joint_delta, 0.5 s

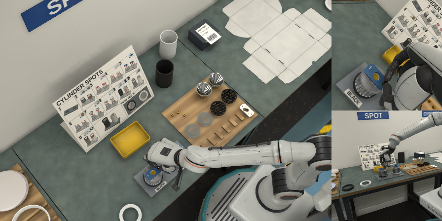R joints -39 -6 117 -40 45 36, 501 296 88, 0 1 -100, 99 16 0, 0, tips 22 53 154, 28 80 156, 9 64 89, -14 61 79, -31 59 72. Torso joints 325. Base. Camera 214 678 1566, 26 -36 -89, -76 -65 4

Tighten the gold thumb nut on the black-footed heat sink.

R433555444326707766501t500500500i500500500m500500500r499500500l501500500 B500500500
